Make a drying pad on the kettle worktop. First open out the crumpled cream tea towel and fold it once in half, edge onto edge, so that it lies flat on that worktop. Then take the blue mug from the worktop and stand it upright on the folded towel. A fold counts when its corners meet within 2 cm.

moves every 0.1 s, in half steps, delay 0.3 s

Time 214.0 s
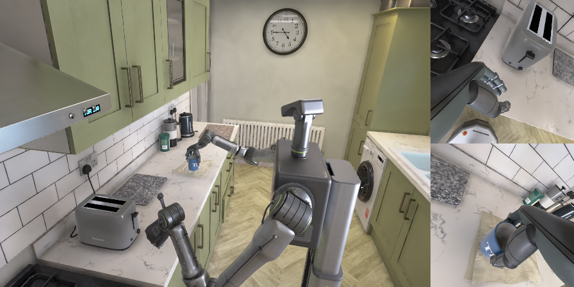C522 R461708672498600501419498559070t518509648i525597649m505596649r486590645l467592630e564681642 L448695480516561577581447525025t518465648i525423649m505423649r485423644l467420630e503718415

R480496361500486500500
R482504371500486500500
R485514385500488500500
R490528417
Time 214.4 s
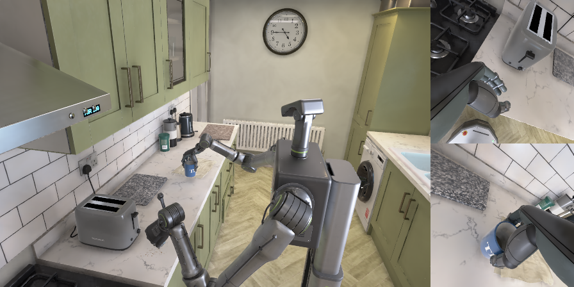C522 R457708647499600501414499551070t518509648i525597649m505596649r486590645l467592630e557692632 L448695480516561577581447525025t518465648i525423649m505423649r485423644l467420630e503718416

R494536450
R499538476498498498500
R501530488
R500516494
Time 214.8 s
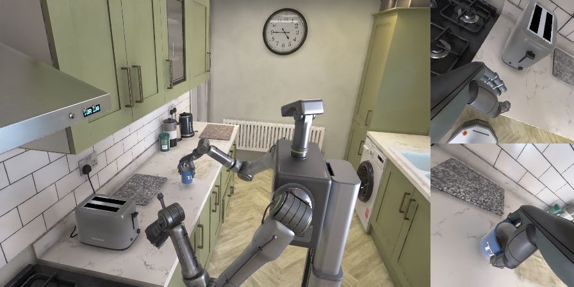C522 R454711631499600501411498546070t518509648i525597649m505596649r486590645l467592630e553699624 L448695480516561577581447525025t518465648i525423649m505423649r485423644l467420630e503718416

hold
hold
R502496496
hold
